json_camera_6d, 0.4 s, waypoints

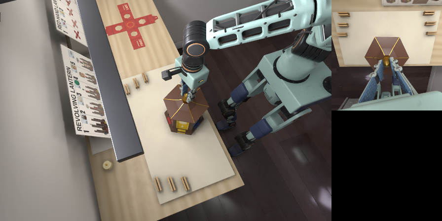R 81 -60 748, 2 42 91, -56 -74 36, 23. Base. Camera 893, -3 -42 -91
{"arm": {"position": [0.081, -0.060, 0.748], "rotation": [-0.825, 0.519, -0.222, -0.565, -0.745, 0.355], "gripper": 0.023}, "base": [0.000, 0.000, 0.000]}

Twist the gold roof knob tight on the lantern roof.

{"arm": {"position": [0.081, -0.060, 0.747], "rotation": [-0.604, 0.728, -0.325, -0.797, -0.541, 0.269], "gripper": 0.035}, "base": [0.000, 0.000, 0.000]}
